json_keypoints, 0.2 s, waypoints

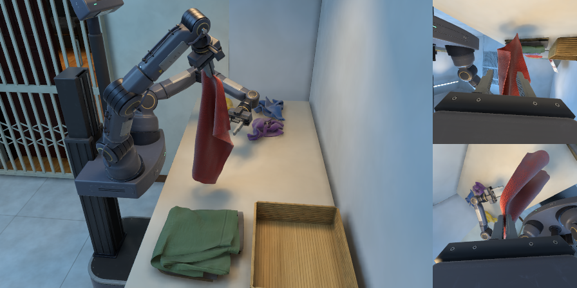R 430 -141 530, 12 49 -86, -61 -65 -45, 5. L 482 70 182, -42 -85 -31, 90 -44 0, 48. Base. Camera 584 -1339 973, -10 85 -52, 99 11 -1
{"right": {"points": [416.3, -199.8, 633.1, 437.7, -132.7, 535.1, 422.6, -148.7, 524.0]}, "left": {"points": [532.8, 172.1, 219.0, 512.9, 54.7, 181.7, 451.5, 85.1, 181.8]}, "base": [0.0, 0.0, 0.000]}

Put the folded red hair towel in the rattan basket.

{"right": {"points": [413.6, -192.4, 635.7, 433.7, -128.8, 535.4, 422.0, -145.3, 525.1]}, "left": {"points": [546.4, 159.8, 215.9, 519.7, 43.7, 178.5, 460.1, 77.6, 178.7]}, "base": [0.0, 0.6, 0.000]}
